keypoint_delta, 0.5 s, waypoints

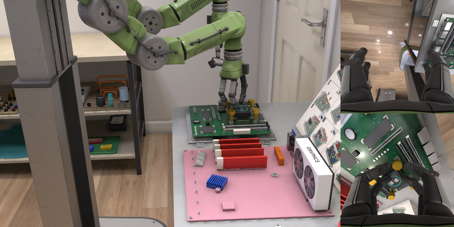R 190 523 1255, 2 100 -1, 56 -1 83, 28, tips 19 -22 146, 18 22 146, -18 22 147, -18 -22 147. L 174 420 1534, 0 100 0, 6 0 -100, 126, tips 18 74 147, 18 -74 147, -18 -74 147, -18 74 147. Base. Camera 588, -2 41 91, 100 4 0

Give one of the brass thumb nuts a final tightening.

R500500501508499511492499488t500507500i500495500m500491500r500509500 L500500500500500500500500500 B500500500
